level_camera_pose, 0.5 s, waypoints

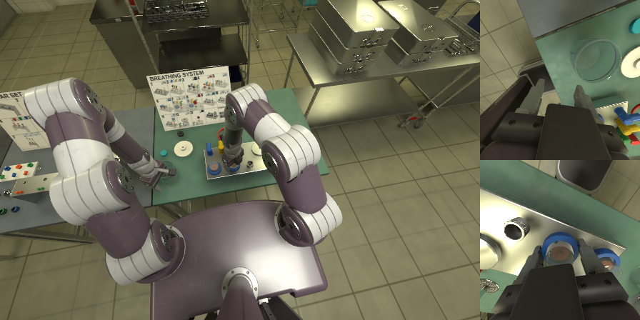R -31 817 408, -1 100 1, -72 0 -70, 69. L -333 746 288, 0 100 1, 32 -1 95, 60. Base. Camera 889, 0 88 47, 100 0 0
R492704352499600501428500430069 L417687322500600501532499595060 B500500500

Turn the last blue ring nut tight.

R493705352499600501441500419078
